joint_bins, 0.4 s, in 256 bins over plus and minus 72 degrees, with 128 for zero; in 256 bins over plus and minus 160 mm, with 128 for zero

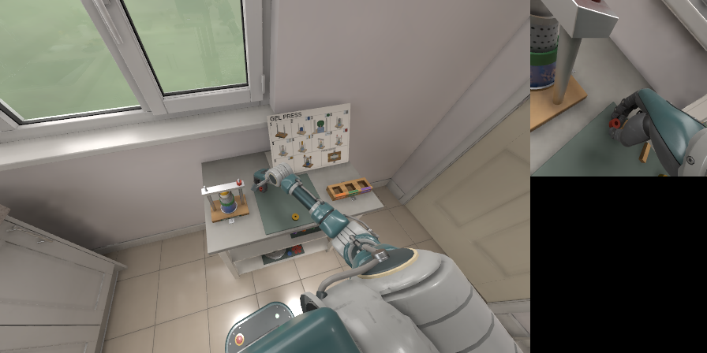R joints 16 29 -18 82 31 -53 4, 581 -241 26, 0 1 -100, 99 15 1, 15, tips 15 30 125, 24 59 126, 6 60 126, -10 40 66, -21 38 60. Torso joints 800. Base. Head -26 51. Camera 121 -38 736, 56 -27 -78, -44 -90 0

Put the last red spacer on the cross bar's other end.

128 129 128 130 128 126 129 0 130 138 125 127 128 127 128 123 126 128 128 126 129 129 125 128 128 128 128 128 128
